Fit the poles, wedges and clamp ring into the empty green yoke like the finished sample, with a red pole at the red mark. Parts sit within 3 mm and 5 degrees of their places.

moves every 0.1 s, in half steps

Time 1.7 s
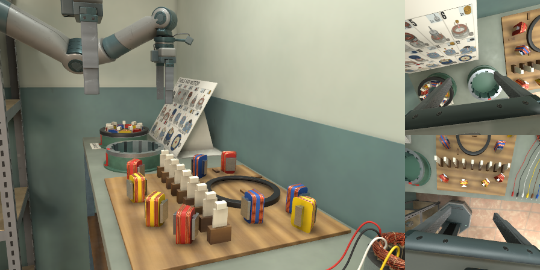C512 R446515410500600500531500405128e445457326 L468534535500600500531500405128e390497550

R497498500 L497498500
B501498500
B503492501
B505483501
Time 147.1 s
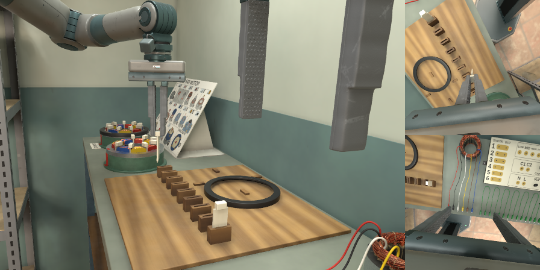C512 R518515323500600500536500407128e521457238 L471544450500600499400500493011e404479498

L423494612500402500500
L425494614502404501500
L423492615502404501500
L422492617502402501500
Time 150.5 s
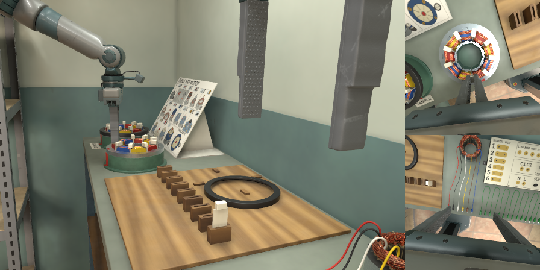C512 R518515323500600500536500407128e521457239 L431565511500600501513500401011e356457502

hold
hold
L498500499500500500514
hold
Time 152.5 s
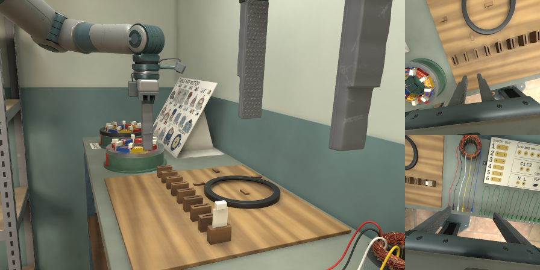C512 R518515323500600500536500407128e521457239 L467555455500600501524501403030e391481500

L584502363498492499500
L585502361498492499500
L585502361500492500500
L585502361500492500500e641552417
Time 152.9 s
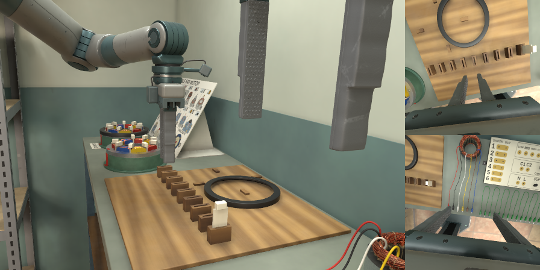C512 R518515323500600500536500407128e521457239 L482556431500600500529500404030e416493489

L584502363500492500500e635542410
L584500363498492499500e629534402
L582500361498492499500e622530395
L583500364
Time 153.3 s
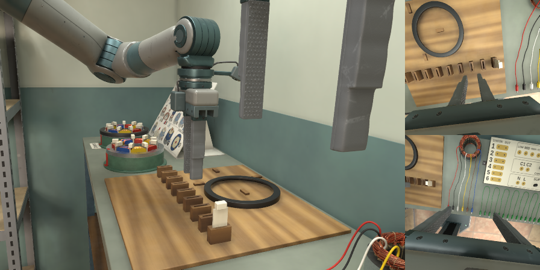C512 R518515323500600500536500407128e521457239 L497556407499600500534500406030e439500472

L574502375501494498500
L564500395
L544498427500496497500
L522498462
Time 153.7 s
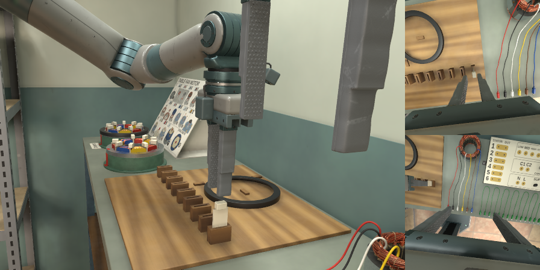C512 R518515322500600500536500407128e521457239 L508557390500600501536501407030e455502455

hold
hold
hold
hold
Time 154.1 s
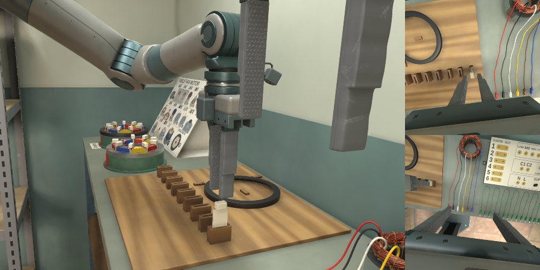C512 R518515323500600500536500407128e521457239 L508557389500600500536500407030e455503454

hold
hold
L498498503
L496500505
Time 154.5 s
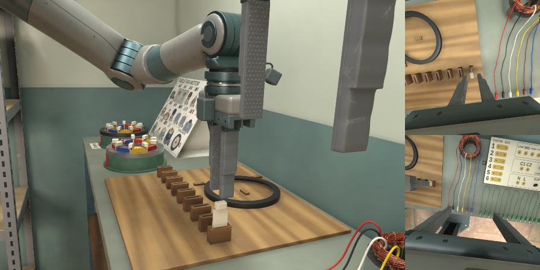C512 R518515323500600500536500407128e521457238 L508557389500600500536500407030e455503454

hold
hold
hold
L499512502500502500500
L499528502
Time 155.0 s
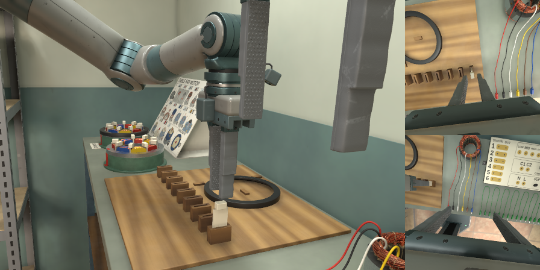C512 R518515323500600500536500407128e521457238 L508557389500600500536500407030e455503454

L498536503500502503500
L497532500
L497522500
L497512500500500500470
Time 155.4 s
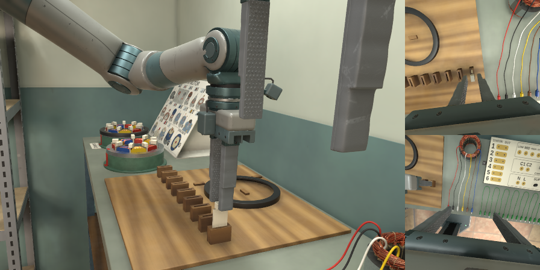C512 R518515323500600500536500407128e521457238 L508563389499600500535501406030e454505453

L497504500
hold
hold
L497496500
